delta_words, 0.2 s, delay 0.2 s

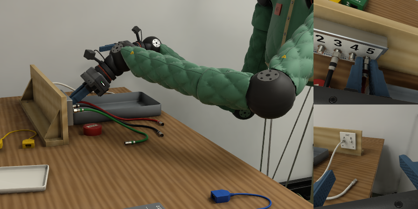R -187 316 1986, -80 7 -60, -59 -27 76, 110. L -256 370 1437, -75 60 -26, -38 -7 92, 12. Camera 452, 0 25 97, 100 0 0

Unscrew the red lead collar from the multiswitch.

R left 1 down 1 away 1 tipaway 0 L right 2 down 1 tipaway 39 ccw 1 tipleft 16 close 12
